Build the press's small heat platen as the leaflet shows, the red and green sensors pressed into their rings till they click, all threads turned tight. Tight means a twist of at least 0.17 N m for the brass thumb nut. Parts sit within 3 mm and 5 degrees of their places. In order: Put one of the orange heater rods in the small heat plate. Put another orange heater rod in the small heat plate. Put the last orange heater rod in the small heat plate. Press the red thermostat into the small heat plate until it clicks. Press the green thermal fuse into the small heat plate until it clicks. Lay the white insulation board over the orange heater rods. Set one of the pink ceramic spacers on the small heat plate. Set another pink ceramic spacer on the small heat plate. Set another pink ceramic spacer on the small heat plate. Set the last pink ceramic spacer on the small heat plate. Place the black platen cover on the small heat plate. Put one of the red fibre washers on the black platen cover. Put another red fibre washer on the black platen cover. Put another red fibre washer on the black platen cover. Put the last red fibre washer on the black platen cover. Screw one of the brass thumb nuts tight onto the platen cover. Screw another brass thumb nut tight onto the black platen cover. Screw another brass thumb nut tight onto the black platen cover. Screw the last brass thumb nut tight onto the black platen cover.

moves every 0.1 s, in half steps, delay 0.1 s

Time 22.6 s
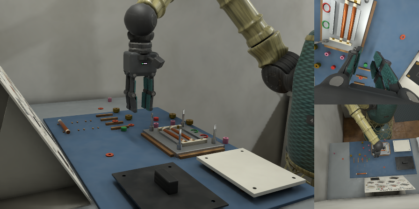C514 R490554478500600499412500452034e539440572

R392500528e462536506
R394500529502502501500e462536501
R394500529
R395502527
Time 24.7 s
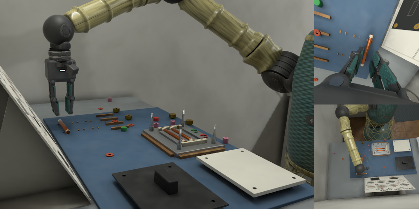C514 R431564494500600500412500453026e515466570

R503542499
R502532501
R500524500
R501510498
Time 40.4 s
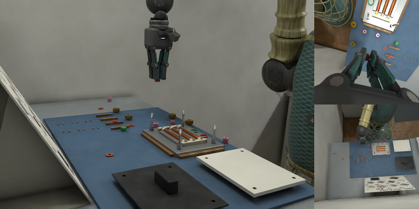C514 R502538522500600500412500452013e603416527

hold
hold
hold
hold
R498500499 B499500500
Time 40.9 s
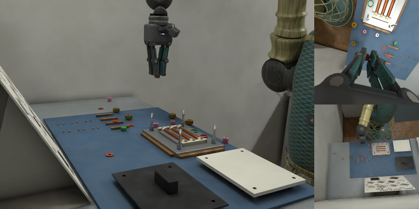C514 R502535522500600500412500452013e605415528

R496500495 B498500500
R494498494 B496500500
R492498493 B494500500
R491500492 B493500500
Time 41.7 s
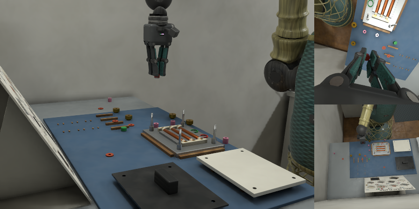C514 R502535522500600500412500452013e605416529

R479500484e482506487 B486500500
R477500484e480506491 B485500500
R477500484e479506493 B485500500
R474500481e480508491 B484500500
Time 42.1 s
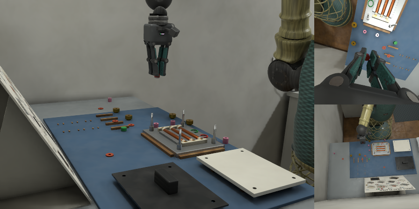C514 R502535522500600500412500452013e606418530

R474500481e480508491 B484500500
R476500482e480508491 B484500500
R474500481e480508491 B484500500
R474500481e478508490 B484500500
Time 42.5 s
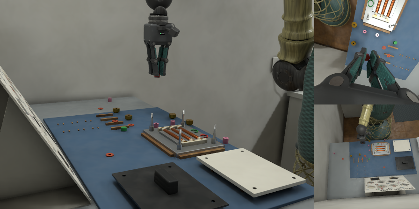C514 R502535522500600500412500452013e607419532

R474498481e480508491 B484500500
R476500482e480508491 B484500500
R478502483e482510492 B484500500
R477500484e483508493 B485500500
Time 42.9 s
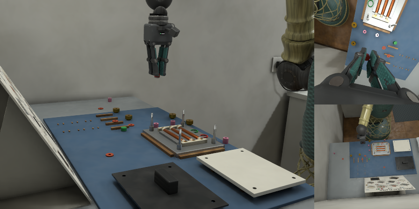C514 R502535522500600500412500452013e608422533

R478498485e483508493 B487500500
R480500486e483508493 B488500500
R482500487e487506495 B489500500
R485500489e489506496 B490500500
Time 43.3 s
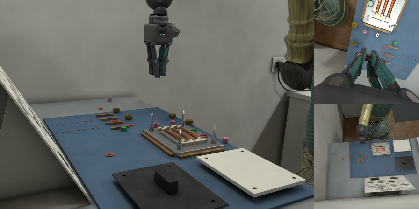C514 R502535522500600500412500452013e609423535

R487500490e489506496 B491500500
R489500491e490504497 B493500500
R492500493e495502497 B495500500
R494500494e497502498 B496500500
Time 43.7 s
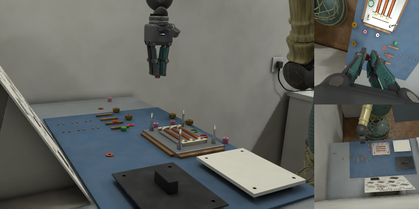C514 R502535522500600500412500452013e609425536

Re498502499
hold
hold
hold
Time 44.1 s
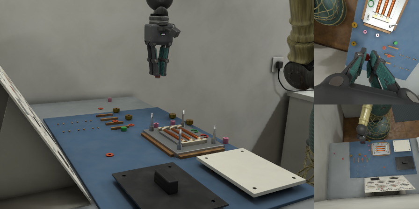C514 R502535522500600500412500452013e609425537

R500498500
R500498500
hold
hold
hold
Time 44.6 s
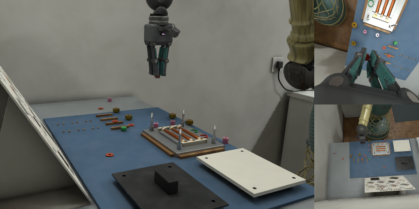C514 R502535522500600500412500452013e609425537

R503504495
R511512485e497498510
R518522473500502500500e495494520
R526528462e493492528
R535534451e490490533
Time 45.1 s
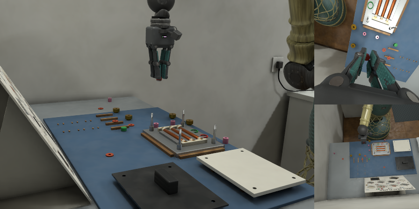C514 R504538519500600500412500453013e609425538

R544536440500502500500e484492539
R550534429e480492544
R555528423e476496546
R560520419e474498545
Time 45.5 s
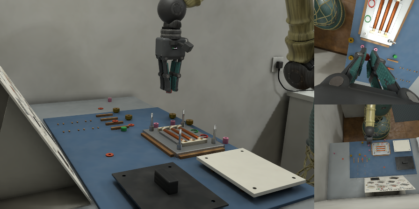C514 R513546506500600500411500454013e606423546

R563512418500498500500e471500543
R561502422e468502539
R558496427e468504535
R552490437e472506528
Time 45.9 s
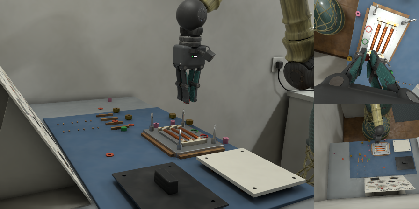C514 R526549488499600501412500453013e600423554

R540488449498498499500e477506524
R532488461e481506517
R521492475e487504511
R510496490e492502507
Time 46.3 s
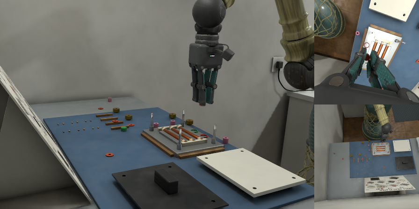C514 R536546477500600500412500452013e596424558

R504500498
hold
hold
hold
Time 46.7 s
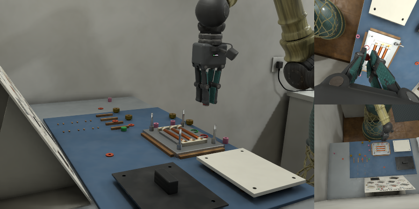C514 R537546475500600500412500452013e595424559

R500518500
R500538500
R500554500
R501558498
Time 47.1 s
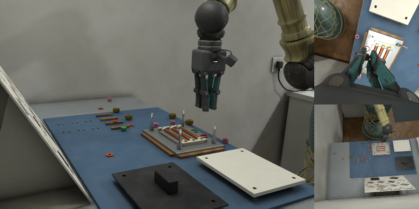C514 R537550476500600500412500452013e593425557

R501548498
R500532500
R502514501
R502504501
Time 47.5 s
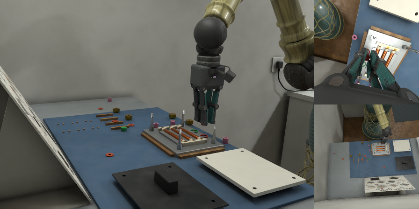C514 R537561476500600500412500452013e590428553

hold
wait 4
R500516500
R500532500
R500534500
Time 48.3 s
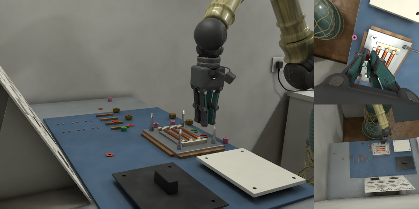C514 R537562476500600500412500452013e589429553

R500524500
R500516500
R500514500
R500514500
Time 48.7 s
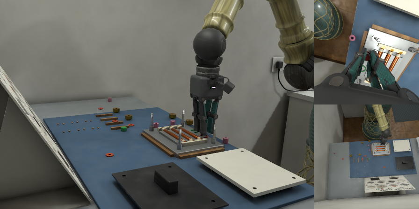C514 R537568476500600500412500452013e587431550

R500512500
hold
R500514500
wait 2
R500518500
R500520500
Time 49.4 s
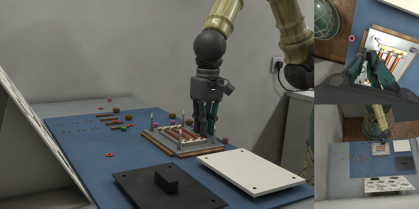C514 R537569475500600500412500452013e587431550

R500520500
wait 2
R500514500
R500508500
R500502500
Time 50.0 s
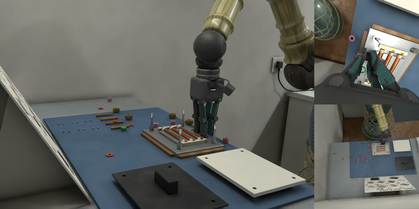C514 R537569476500600500412500452013e586431550

R500496500
hold
hold
hold
R500500500
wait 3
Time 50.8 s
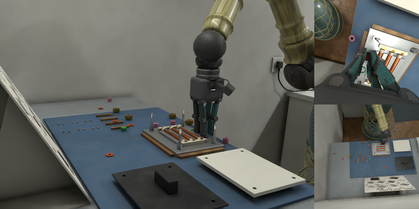C514 R537569476500600500412500452013e587431550

R500500500500500500510
hold
hold
hold
hold
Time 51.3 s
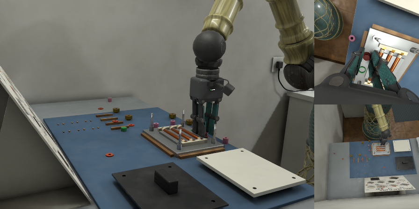C514 R537569476500600500412500452023e586431550

hold
R500466500
R492434502
R468420507
R442430513500500500523
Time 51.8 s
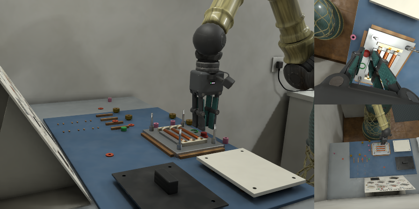C514 R536562476500600500412500452023e589429553

R417458517500506500500
R402482522500512500500
R395498523500512500500
R395500523500510500500
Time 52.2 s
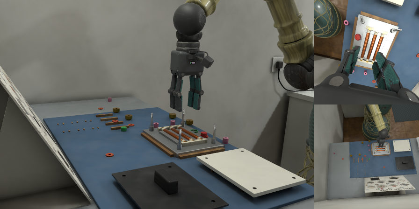C514 R520552479500600500410500456046e584430559

R397500524502510501500
R397500524501510503500
R398502522499510502500
R402502522499508502500
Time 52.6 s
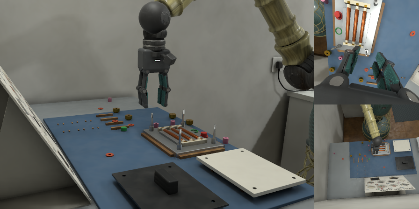C514 R497552484500600500407500463046e572438559

R424502516502506501500
R448500510502504501500
R475498504499502502500
hold
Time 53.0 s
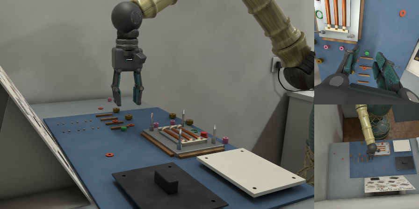C514 R480552488501600500405501468046e564446559

hold
hold
hold
hold
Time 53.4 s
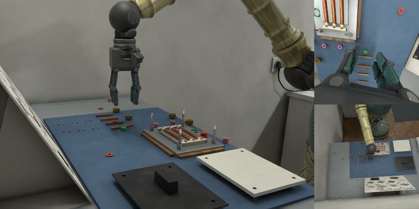C514 R479552489500600500405500468046e563446559

hold
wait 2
R500524496500510500486
R500550493500520500500
R500562493502524501500
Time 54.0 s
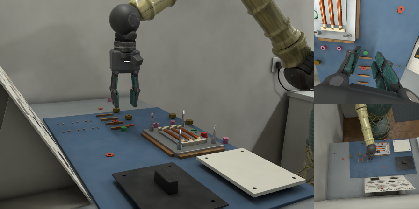C514 R479555488500600500404500473033e563446558

R499558495502522501500
R500552496500514500500
R501548498
R500538500
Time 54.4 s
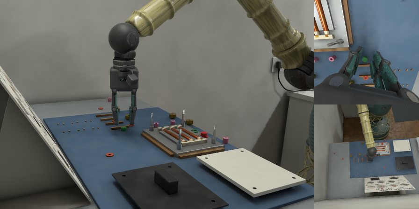C514 R478568487500600500401500486032e561451552

R500524500
R502512501
R502504501
hold
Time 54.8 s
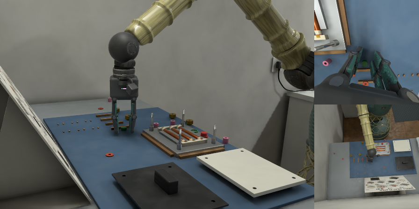C514 R478573487500600500401500486032e559453551

hold
R500498500500500500468
hold
hold
hold
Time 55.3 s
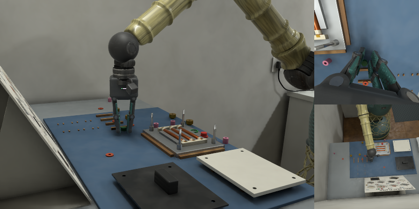C514 R478572487500600500401500486017e559453551

hold
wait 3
R503470499
R507438500
R528416500
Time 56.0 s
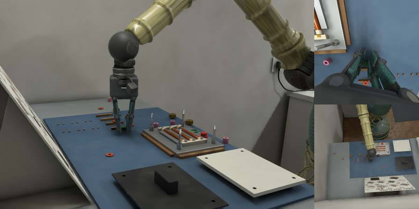C514 R478572487500600500401500486016e560452552

R547418499500498500500
R548444497500486500500
R539474500500474500500
R528492500501468498500
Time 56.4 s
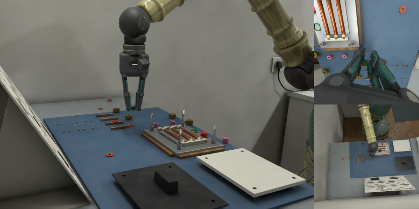C514 R486555487499600500402499481016e568442556

R522496501501464498500
R522496499500462500500
R523498500500464500500
R530498501498464499500
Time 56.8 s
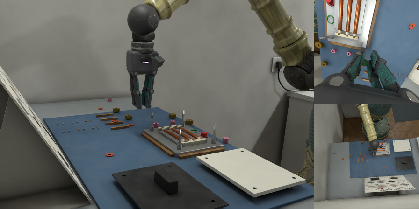C514 R492553487500600500410500456016e568441561

R539500500498464499500
R546498501500464500500
R547498499500464500500
R547498499500464500500
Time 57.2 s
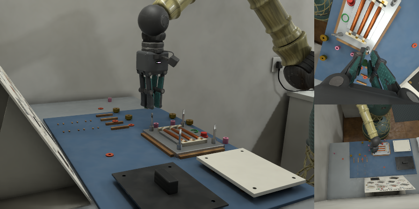C514 R500553487500600500425500434016e569439567

R547500499501464498500
R546500501501464498500
R547500499500464500500
R547500499498464499500
